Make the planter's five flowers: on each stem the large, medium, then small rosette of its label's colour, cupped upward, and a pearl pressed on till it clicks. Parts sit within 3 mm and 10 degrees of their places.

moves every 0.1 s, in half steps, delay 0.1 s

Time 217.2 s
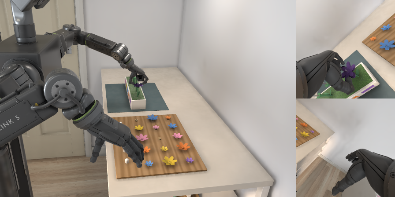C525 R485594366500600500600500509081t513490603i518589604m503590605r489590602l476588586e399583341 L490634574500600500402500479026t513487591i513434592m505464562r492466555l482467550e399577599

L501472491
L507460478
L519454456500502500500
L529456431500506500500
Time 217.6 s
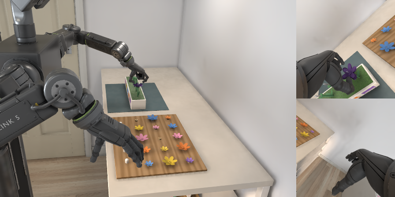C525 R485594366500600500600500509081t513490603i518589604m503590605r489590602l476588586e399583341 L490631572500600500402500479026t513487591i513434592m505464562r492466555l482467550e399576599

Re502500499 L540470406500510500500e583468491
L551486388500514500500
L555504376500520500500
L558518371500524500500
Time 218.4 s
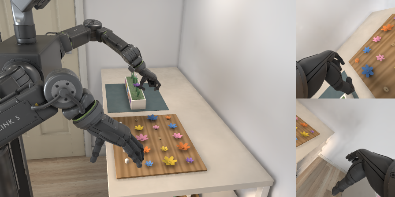C525 R485594366500600500600500509081t513490603i518589604m503590605r489590602l476588586e399583341 L506629539499600501400499497026t513487591i513434592m505464562r492466555l482467550e431568591

L558534366497530499500
L558534366497530499500
L558534366499530498500
L561534368499530498500e591518402
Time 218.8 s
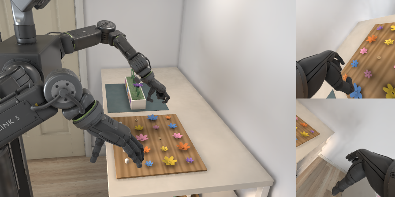C525 R485594366500600500600500509081t513490603i518589604m503590605r489590602l476588586e399583341 L516634517499600500401499513026t513487591i513434592m505464562r492466555l482467550e449568579

L561534368499530498500e586522393
L561534368497530499500e577524390
L561534368497530499500e567530387
L561534368497528499500e560532378
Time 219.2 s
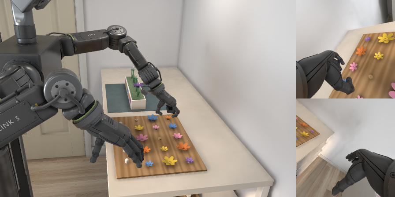C525 R485594366500600500600500509081t513490603i518589604m503590605r489590602l476588586e399584341 L525640496499600501404499529026t513487591i513434592m505464562r492466555l482467550e463571562

L559534368499528498500
L560534370499524498500
L556536378499520496500
L551536388499516496500
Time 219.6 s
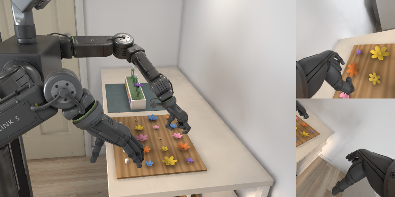C525 R485594366500600500600500509081t513490603i518589604m503590605r489590602l476588586e399584341 L535646474499600501410498544026t513487591i513434592m505464562r492466555l482467550e472576542

L543534407
L534532427499506498500
L524526452
L514520472
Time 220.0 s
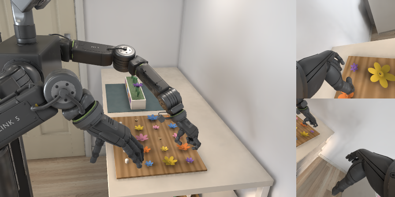C525 R485594366500600500600500509081t513490603i518589604m503590605r489590602l476588586e399584341 L543651457499600501414499550026t513487591i513434592m505464562r492466555l482467550e475585523

hold
hold
hold
hold
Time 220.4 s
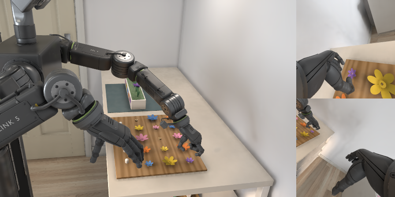C525 R485594366500600500600500509081t513490603i518589604m503590605r489590602l476588586e399583341 L544654454499600501414499551026t513487591i513434592m505464562r492466555l482467550e474588517

hold
hold
hold
L497498505
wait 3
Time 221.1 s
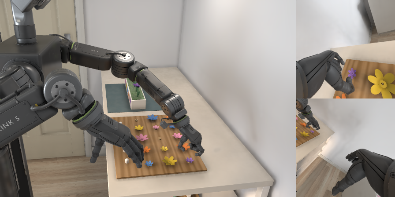C525 R485594366500600500600500509081t513490603i518589604m503590605r489590602l476588586e399584341 L545654454500600501414499550026t513487591i513434592m505464562r492466555l482467550e474588517

hold
L499510503t500497500i500502500e494524496
L501524502i500503499m500500499r500500499e490540491
L501538502500502500500t500498500i500502500m500499500r500499500e485552486
L499544503t500501500i500501500m500499500r500499500e485554482
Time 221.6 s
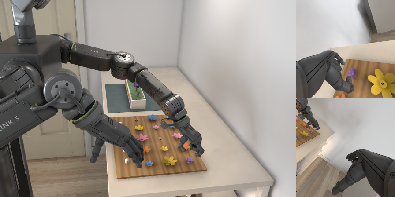C525 R485594366500600500600500509081t513490603i518589604m503590605r489590602l476588586e399583341 L545655454500600501414499551023t513485591i513436591m505464562r492466555l482467550e474590517

L499538503t500498499i500503499m500500499r500500499l500500499
L497530503t500498500i500501500m500501500r500501500l500500501
Lt500499500i500503500m500501500l500501500
L497508503t501500500i500500501m500500501r500500501l500500501
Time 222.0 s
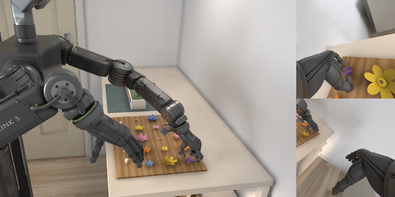C525 R485594366500600500600500509081t513490603i518589604m503590605r489590602l476588586e399583341 L545662454499600501414499551020t513484590i514438591m505463562r492466555l482467549e472597514

Lt501500500
Li500499500
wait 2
L498496501t500495500i500505500
hold
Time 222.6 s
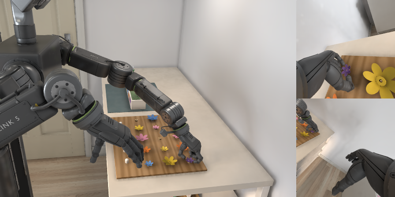C525 R485594366500600500600500509081t513490603i518589604m503590605r489590602l476588586e399583341 L545663454500600501414499551020t514483590i514438591m505463562r492466556l482467550e471598514

L498494501i500505500
L498492501t500498500i500505500
L498486501t500498500
L496482506t500498500i500503500
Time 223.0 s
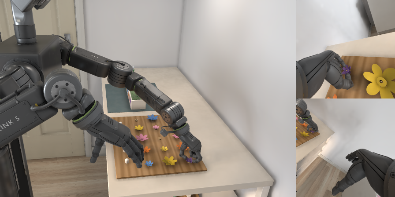C525 R485594366500600500600500509081t513490603i518589604m503590605r489590602l476588586e399583341 L545663454500600501414499551012t514478591i514444592m505463562r492466556l482467550e471598514

L492470513t500501499
L486458526t501499499i501504498m500500498r500500498l500500498
L476446548500496500500m500500497
L466440568498494501500t500496499i501504498r500500497l501500498
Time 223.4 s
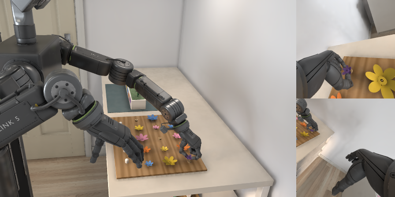C525 R485594366500600500600500509081t513490603i518589604m503590605r489590602l476588586e399583341 L545659455500600501414499551011t514479590i515446592m505463562r492466555l482467550e472596518

L454442594498490501500m500500497l501500498
L445446612498486501500r500500498
L439452624500480500500m500500497r500500498l500500498
L437456631500476500500
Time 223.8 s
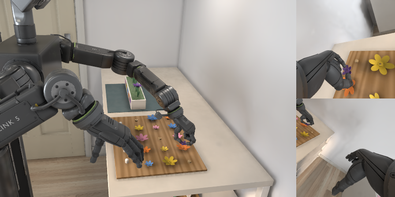C525 R485594366500600500600500509081t513490603i518589604m503590605r489590602l476588586e398583341 L539650468500600500412500547010t515478591i515446592m505463558r492466552l482467547e472590537

L435460634501474502500e449472629
L434462634501472502500e442472621
L434462634501472502500i500505498m500500499r500499499l500499499e433470615
L434464636501472502500e425474610
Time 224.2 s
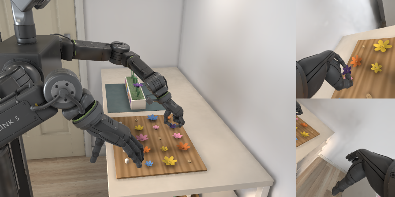C525 R485594366500600500600500509081t513490603i518589604m503590605r489590602l476588586e398583341 L530643488501600500406501535010t515478591i515446592m505463556r492467551l482467546e465586558

L434462636501470502500e420474601
L434464636501470502500e411476598
L434464636501470502500e406476589
L434464636501472502500
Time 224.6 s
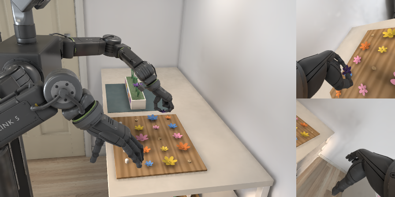C525 R485594366500600500600500509081t513490603i518589604m503590605r489590602l476588586e398583341 L520637510501600500402501520010t515478591i515446592m505463555r492466550l482466545e452582576

L435462634501472502500
L434464634501472502500
L435462634501470502500
L434462636501470502500
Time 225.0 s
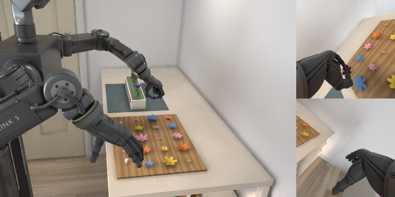C525 R485594366500600500600500509081t513490603i518589604m503590605r489590602l476588586e398583341 L510632531501600500400501504010t515478591i515446592m505463555r492466550l482466545e436579589

L436464636501472502500
L435466634501476502500
L439468626501480502500
L443474619501484502500
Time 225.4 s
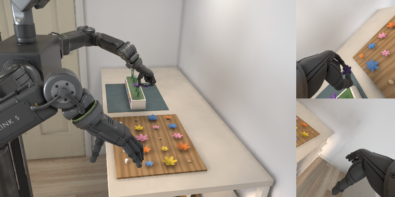C525 R485594366500600500600500509081t513490603i518589604m503590605r489590602l476588586e398583341 L500626552500600500401500489010t515478591i515446592m505463555r492466550l482466545e416577596

L451482599500490500500
L459492579
L472498556
L482502535
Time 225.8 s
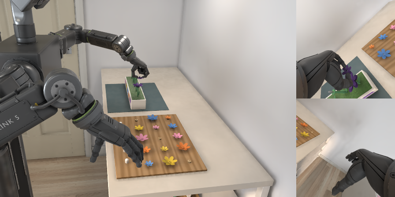C525 R485594366500600500600500509081t513490603i518589604m503590605r489590602l476588586e399583341 L492623569500600500402500482010t515478591i515446592m505463555r492466550l482466545e401576598

hold
hold
hold
hold
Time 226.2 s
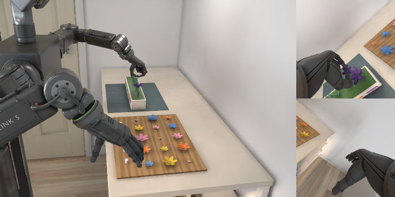C525 R485594366500600500600500509081t513490603i518589604m503590605r489590602l476588586e399583341 L490623574500600500402500482010t515478591i515446592m505463555r492466550l482466545e397576599

hold
hold
hold
L497500499
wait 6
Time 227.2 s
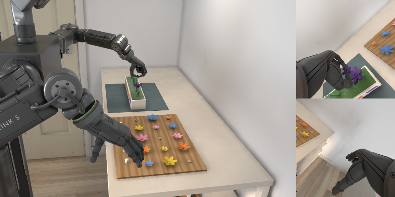C525 R485594366500600500600500509081t513490603i518589604m503590605r489590602l476588586e399583341 L490623574500600500402500482010t515478591i515446592m505463555r492466550l482466545e397576599

L497510499
L498520501500498500500
L498532501
L498534501
L498532501
